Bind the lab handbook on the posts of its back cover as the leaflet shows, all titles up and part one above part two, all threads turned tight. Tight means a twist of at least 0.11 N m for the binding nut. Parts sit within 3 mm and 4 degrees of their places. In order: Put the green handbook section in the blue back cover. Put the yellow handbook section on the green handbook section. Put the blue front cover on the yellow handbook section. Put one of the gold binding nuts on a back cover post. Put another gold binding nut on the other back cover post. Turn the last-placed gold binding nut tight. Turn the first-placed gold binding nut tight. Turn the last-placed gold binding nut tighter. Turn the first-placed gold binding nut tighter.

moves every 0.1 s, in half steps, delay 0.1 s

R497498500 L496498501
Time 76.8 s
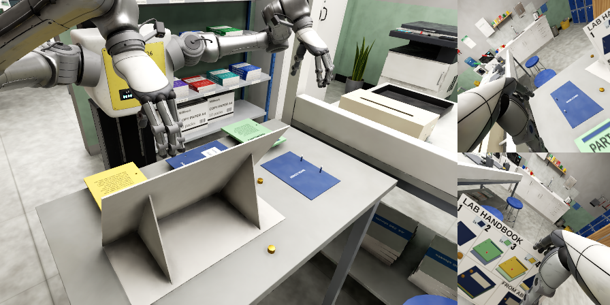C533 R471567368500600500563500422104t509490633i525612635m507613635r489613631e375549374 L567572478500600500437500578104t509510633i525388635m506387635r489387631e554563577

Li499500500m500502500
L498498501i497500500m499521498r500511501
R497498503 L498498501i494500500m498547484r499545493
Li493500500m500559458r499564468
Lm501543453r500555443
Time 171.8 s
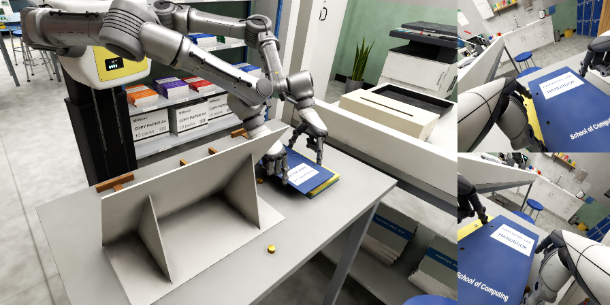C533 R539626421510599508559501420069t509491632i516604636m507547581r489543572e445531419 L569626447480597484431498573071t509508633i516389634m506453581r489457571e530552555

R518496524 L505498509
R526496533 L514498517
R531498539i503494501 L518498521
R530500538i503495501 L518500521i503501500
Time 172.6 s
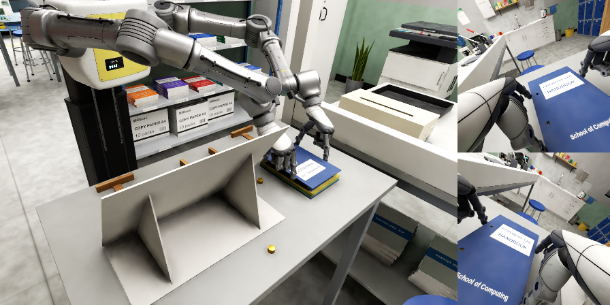C533 R546628428509599508559501419069t509491632i517604636m507547581r489543572e450537427 L577628455480597484431498573071t509509633i516389634m506453581r489457571e531553558

Li503505502
Li503506502
Ri503496501
Li503505501
hold
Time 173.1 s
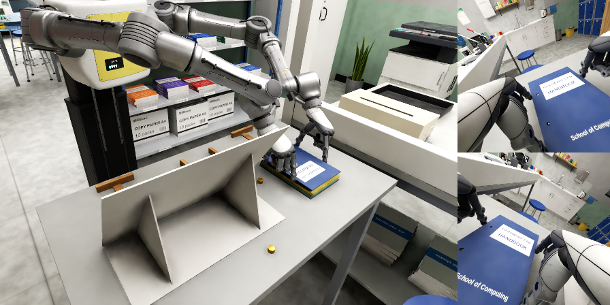C533 R547629429510599508559501419069t509490632i517604636m507547581r489543572e451538427 L577629455480597484431498573071t509509632i516392635m506453581r489457571e531554558

hold
hold
Li503505502
Li503506502
Li503507502
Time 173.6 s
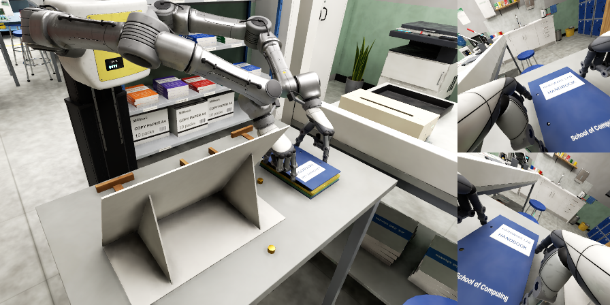C533 R547629429510599508559501419069t509490632i517604636m507547581r489543572e451538427 L577629455480597484431498573071t509509632i516392635m506453581r489457571e531554558

Li503508502
hold
L488498492i504507502
R502496506500500497500 L488498492497502500500
R504496505 L489498491496500498500
R504496505499500496500 L489498491
R504496505
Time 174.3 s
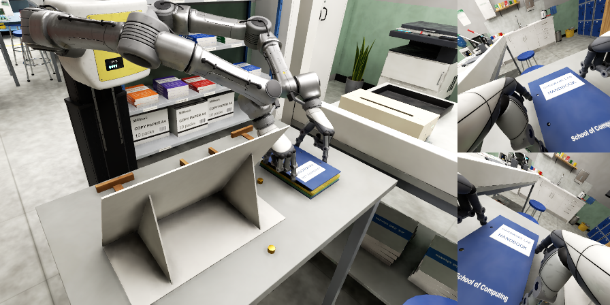C533 R547629428510599508559500419069t509490632i517604636m507547581r489543572e451538427 L577629454481597482431500572070t509510632i516394636m506453581r489457571e531554559

hold
hold
R501496507
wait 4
L488498492
Li505506502
Ri503495501
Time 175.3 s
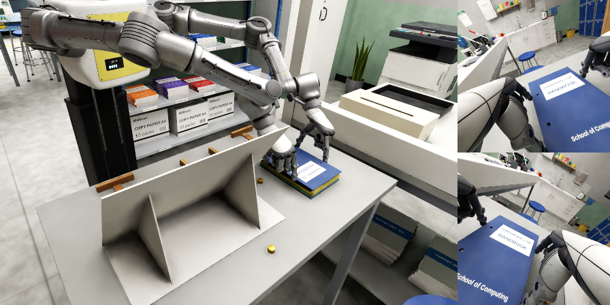C533 R547630428511599507559499420069t509490632i517604636m507547581r489543572e451538427 L577630454481597482431500572070t509510632i517393636m506453581r489457571e531555558

hold
Li504506501
R502496506 Li504505501
R502498506 L487498490499502498500i504504501
R502500506500500497500 L487500490
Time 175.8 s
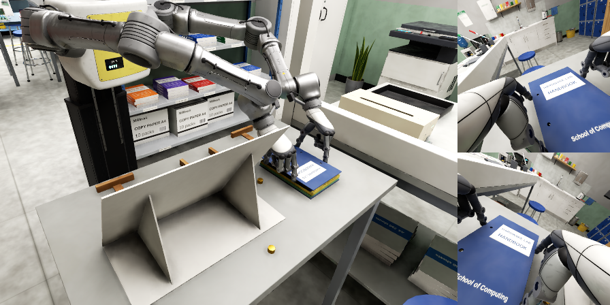C533 R547630428511599507559499419069t509490632i517603636m507547581r489543572e451538427 L577629454481597482431500572070t509510632i517393636m506453581r489457571e531555558

R502502506 L488504492
R501502507 L486504493i504506502
R500500506 L485502492
Ri503495502 Li504507502
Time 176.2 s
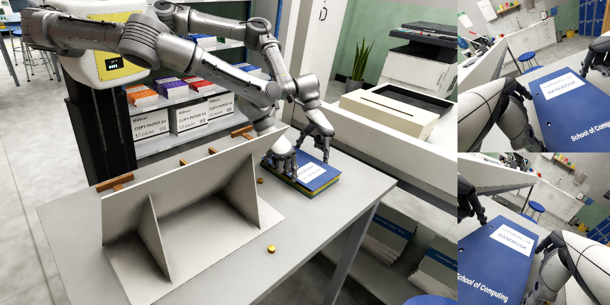C533 R547631428512599507559499419069t509490632i517603636m507547581r489543572e451539427 L577630454482597482431500572070t509510632i517393636m506453581r489457571e531555558

R502496506 L489500491
R504496507
R505496509 L490498495
R503498510i504497501 L489498496
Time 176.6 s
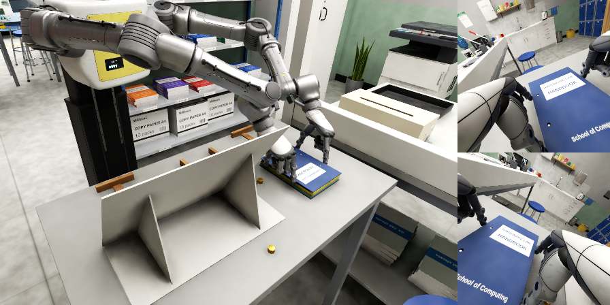C533 R547631428512599507559499419069t509490632i516603637m507547581r489543572e451539428 L578631454482597482431500572070t509510632i517394636m506453581r489457571e530556558

R502498512i504499500 L487498498i503505501
Ri504500500 L485498495
R499496508i503501500 L484498493
R498496507
